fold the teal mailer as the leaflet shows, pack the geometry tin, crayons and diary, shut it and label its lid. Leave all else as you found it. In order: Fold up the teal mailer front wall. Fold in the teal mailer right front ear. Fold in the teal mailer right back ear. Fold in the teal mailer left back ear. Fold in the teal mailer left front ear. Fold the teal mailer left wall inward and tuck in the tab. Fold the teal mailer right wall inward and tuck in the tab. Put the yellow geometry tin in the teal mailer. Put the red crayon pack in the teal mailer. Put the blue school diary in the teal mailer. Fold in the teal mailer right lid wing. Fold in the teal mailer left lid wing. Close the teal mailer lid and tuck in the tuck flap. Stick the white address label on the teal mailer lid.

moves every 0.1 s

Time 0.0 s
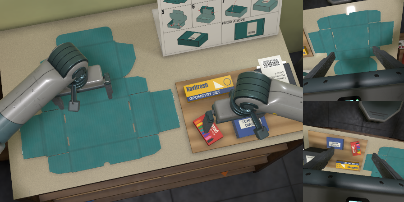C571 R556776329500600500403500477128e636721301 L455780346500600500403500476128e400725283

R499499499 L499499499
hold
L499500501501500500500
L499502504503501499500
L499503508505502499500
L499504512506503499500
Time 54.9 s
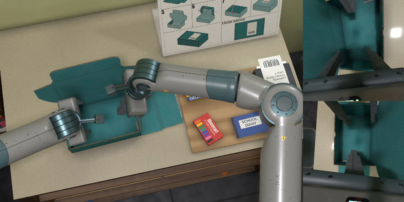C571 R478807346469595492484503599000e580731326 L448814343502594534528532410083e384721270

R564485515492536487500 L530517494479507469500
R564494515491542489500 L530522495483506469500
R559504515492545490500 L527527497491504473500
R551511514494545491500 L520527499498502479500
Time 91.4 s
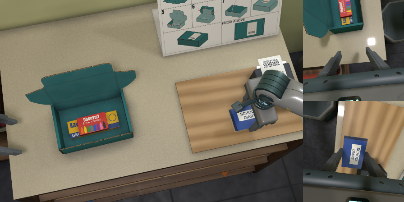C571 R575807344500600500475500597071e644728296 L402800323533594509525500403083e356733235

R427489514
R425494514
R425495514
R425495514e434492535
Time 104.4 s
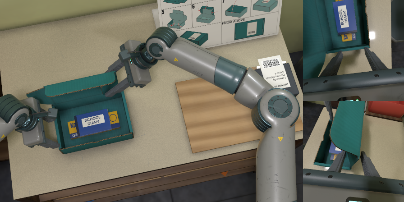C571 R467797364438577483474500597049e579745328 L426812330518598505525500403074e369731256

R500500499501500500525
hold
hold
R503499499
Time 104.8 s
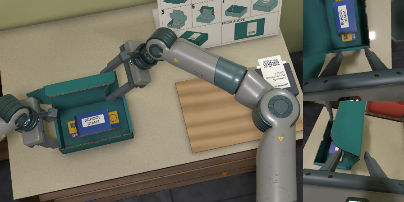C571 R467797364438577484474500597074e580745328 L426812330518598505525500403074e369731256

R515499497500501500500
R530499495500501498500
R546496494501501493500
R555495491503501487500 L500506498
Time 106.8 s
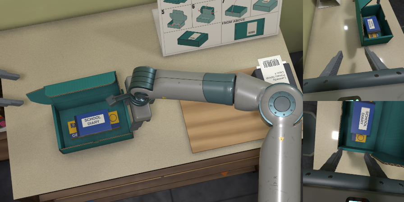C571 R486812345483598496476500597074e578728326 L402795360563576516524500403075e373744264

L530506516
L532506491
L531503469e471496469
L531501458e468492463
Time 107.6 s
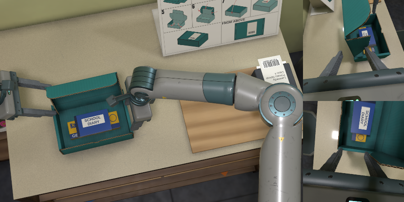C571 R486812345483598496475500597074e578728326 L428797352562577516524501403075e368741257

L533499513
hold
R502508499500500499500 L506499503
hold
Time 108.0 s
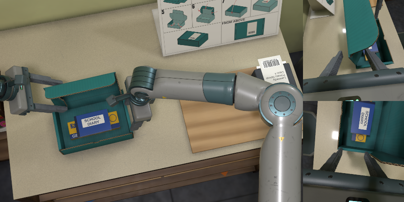C571 R486812345483598496475500597074e578728326 L434797355562577516524500403075e372741262

hold
hold
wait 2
L500500501
hold
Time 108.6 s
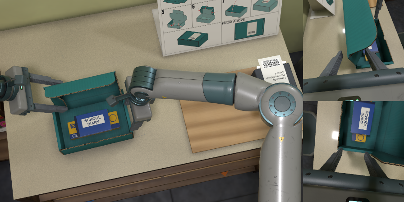C571 R486812345483598496475500597074e578728326 L434797355562577516524500403075e372741262

hold
hold
L501500500500500500460
L501500500500500500460
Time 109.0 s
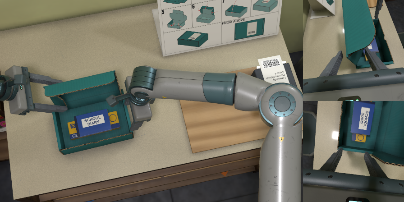C571 R486812345482598496475500597074e578728326 L434797355562577516524500403064e372742262

L501500500500500500460
L501500500500500500490
L501500500500500500490
L501499500500500500483
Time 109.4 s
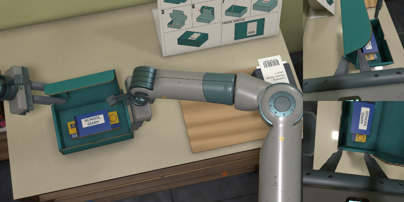C571 R486812345483598496475500597074e578728326 L434797355562576516524500403025e372742262

hold
hold
hold
hold
L501499501500499500540
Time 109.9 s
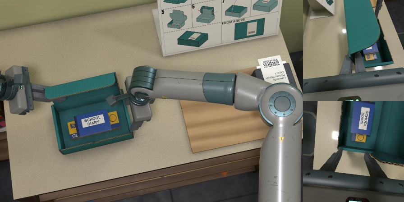C571 R486812345483598496475500597074e578728326 L434797355563576515524500403009e372742262

L501499501500499500540
L501499500501499500540
L501500499501500501530
hold
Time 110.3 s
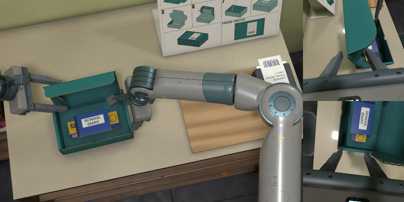C571 R486812345483598496475500597074e578728326 L434797355562576516525500403075e372742262

hold
L498498500500500500500
L488491498
L476482495
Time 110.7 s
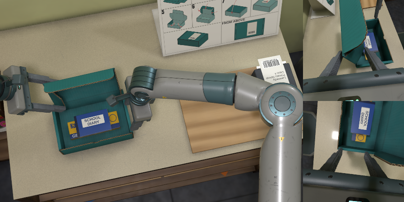C571 R486812345482598496475500597074e578728326 L432796355562577516524500403075e371741261

L464472494500499501500
L459463498499499503500
L465456510498499507500e514471511
L477452523497500512500
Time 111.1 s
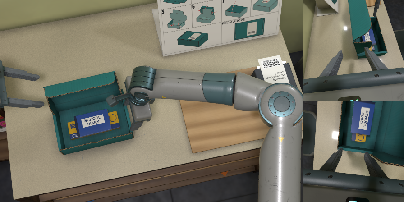C571 R486812345483598496475500597074e578728326 L418783356559579516525501403074e370736259

L491451534496500516500
L506456537497500519500
L526469534499499521500
L542481529501499521500
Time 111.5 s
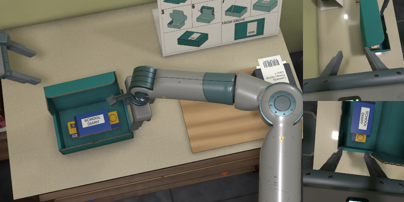C571 R486812345482598496475500597074e578728326 L421769368540591513525503403074e388722273

L550491524502499520500
L546494515502499517500
L533496495
L520498475e488484486
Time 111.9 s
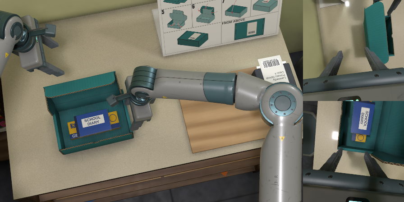C571 R486812345482598495475500597074e578728326 L436767371523596515525509404074e401714280

L511501462
L509505458
L510511459
L510516461
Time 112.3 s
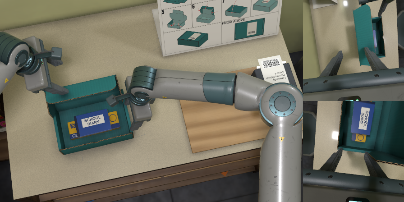C571 R486812345482598496475500597074e578728326 L439769357523596516525510404074e391710270

L510522464
L509527466
L508530469
L508533472
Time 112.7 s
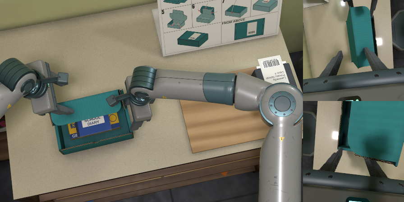C571 R486812345482598496475500597074e578728326 L442778346523596516525510404074e382712264

L507536475e488511494
L506539479e490512496
L505540483
L504541487
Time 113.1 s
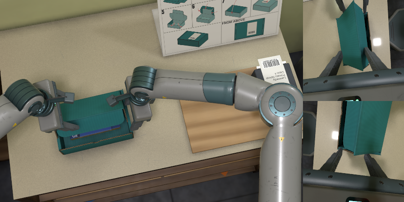C571 R486812345482598496475500597074e578728326 L444790339523596515525509404075e378715261

L502540491
L501537495
L501531497
L501524498
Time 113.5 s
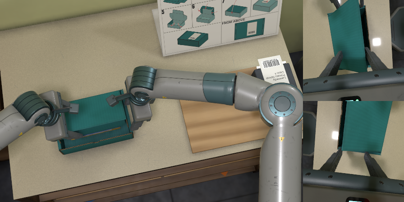C571 R486812345482598496475500597074e578728326 L445804336523596514525508404075e376721262

L501518496
L502515493
L503512488e499502499
L504509483
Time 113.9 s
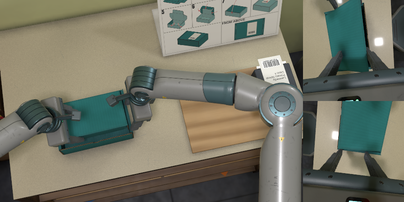C571 R486812345482598496475500597074e578728326 L446807334523596518525512404077e375722261

L506508477
R502504499 L507509474
R501492499 L506515478
R503477500 L504520486
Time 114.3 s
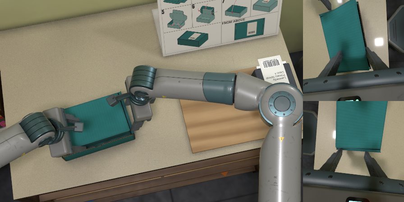C571 R486811344484599495475501597074e578728326 L447809327522596519526513404079e373721258

R510461503 L503521491495502499506
R522454505501504500500 L502519493494501499500
R538457508501514498500e530471488 L502518494
R549465510501525496500 L502513494
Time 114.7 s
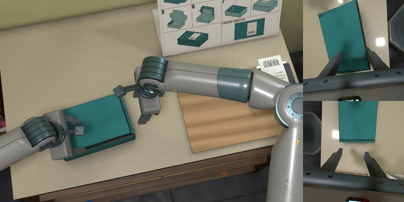C571 R493798346484599497481500598074e585720323 L447810327522595521526515405079e372722258

R554478509501535494500 L501500494
R553490507500540493500 L502485496493504500500
R552496506501542493500 L502471504495513502500e510489507
R551497505501542493500 L502463516498522504500e516488514
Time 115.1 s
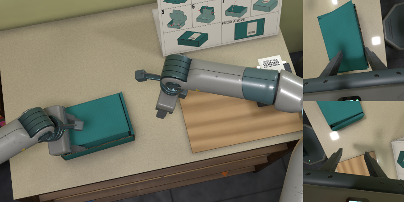C571 R514792350493600505532498595074e597712318 L448804327523596513517509402075e374721259

R551498505501543493500 L503468527502531505500e521493521
R551499505501543493500 L503480532502537506500
R551500505501543493500 L503490534502540507500
R551500506501542492500e513489490 L503494535503541507500
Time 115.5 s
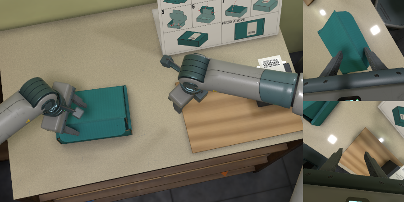C571 R531792352504600507575493566074e605708314 L448797339520598505472511404075e382720267

R551499506501542492500e511489490 L503495534504541506500
R551498505501542492500 L502494534504541506500
R550498505500543493500 L502494534504540507500
R551499505499543492500e514510499 L503494534503540507500
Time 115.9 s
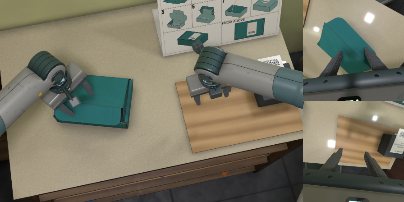C571 R549792354515599502597485520074e610704310 L449795351514599500429510430075e393723277

R551499506497542492500e512513501 L503495534503540507500
R551500506495542492500 L503496535503541507500
R550499505494542492500e510517502 L502495534504541507500
R550498504494542492500e511520503 L502495532504539507500
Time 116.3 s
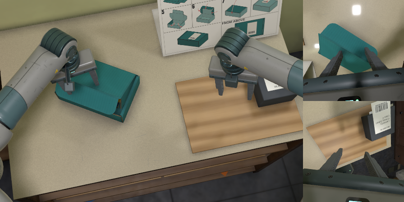C571 R567792357521597486592476470074e615709310 L450793363506600498404505473075e407725286

R550498504494542492500e509518503 L502495528503534506500
R550499505493542492500 L502496522503527505500
R550499505493541493500 L501498513502517503500
R550499505493541493500 L499499505
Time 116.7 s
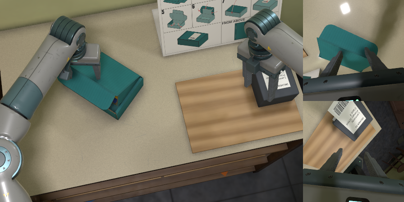C571 R586792359517593468564464431074e619714310 L451792371500600499400500502074e418726291

R549498505494541492500
R549498505493541492500
R548498505494540492500
R544499504494537493500
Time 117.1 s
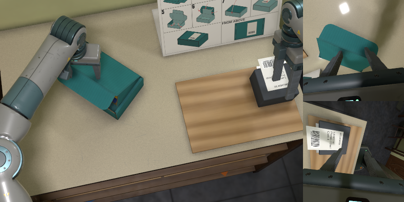C571 R603791362505589454520454413074e622719310 L450792371500600500400500503074e418726291

R537499503495531494500
R527499501496523496500
R515499500498513497500
hold
